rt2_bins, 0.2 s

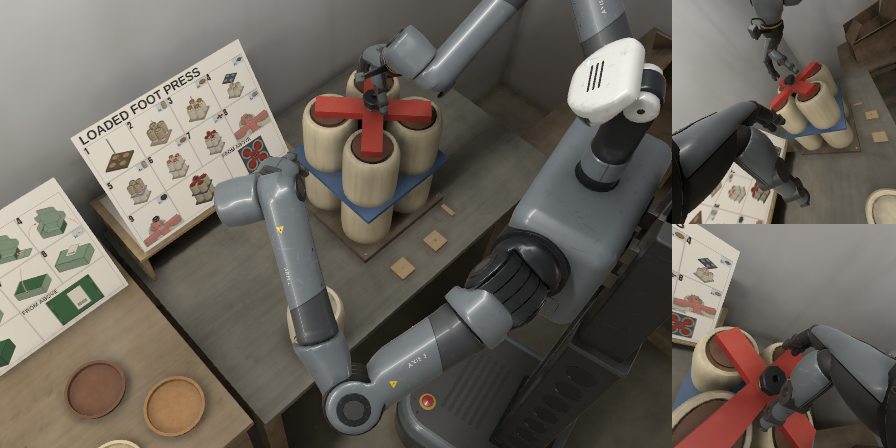R 523 -96 396, 1 -1 -100, 79 -61 1, 96, tips 17 -13 122, 29 105 124, 6 107 125, -13 40 66. L 499 230 403, 5 -17 -98, -30 94 -17, 96, tips 17 13 122, 29 -106 123, 6 -107 124, -13 -40 66. Base. Camera 33 743 1399, 31 -44 -84, -82 -57 0

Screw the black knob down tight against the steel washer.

0 128 128 131 129 129 145 0 128 128 128 128 128 128 128 128 128 128 128 128 128 128 128 128 128 128 0 128 128 128 128 128 128 128 128 128 128 128 128 128 128 128
